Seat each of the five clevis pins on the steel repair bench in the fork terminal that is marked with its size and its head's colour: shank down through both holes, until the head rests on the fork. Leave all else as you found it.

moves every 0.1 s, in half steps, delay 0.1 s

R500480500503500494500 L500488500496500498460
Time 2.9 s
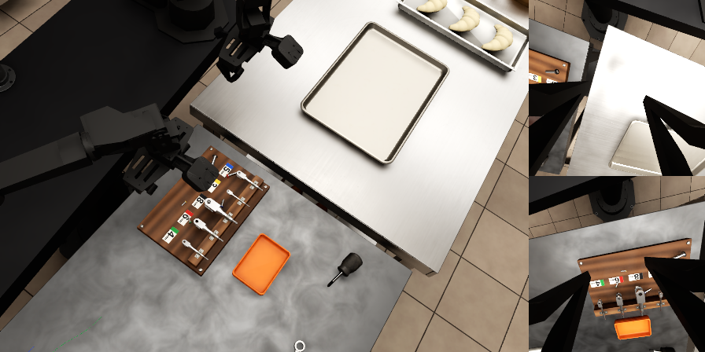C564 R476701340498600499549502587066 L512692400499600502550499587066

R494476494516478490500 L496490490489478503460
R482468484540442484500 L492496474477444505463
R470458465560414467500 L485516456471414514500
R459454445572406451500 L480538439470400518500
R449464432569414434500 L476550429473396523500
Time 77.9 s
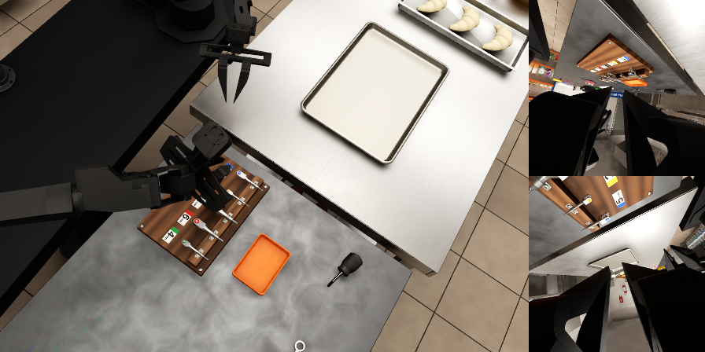C564 R507690345555564554429501571015 L507699385495556417600497492015

hold
hold
hold
hold
hold
hold
hold
hold
hold
hold
R496454496
hold
hold
hold
hold
hold
hold
hold
hold
R496454496
hold
hold
hold
hold
hold
hold
hold
hold
hold
hold
R496454496
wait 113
done
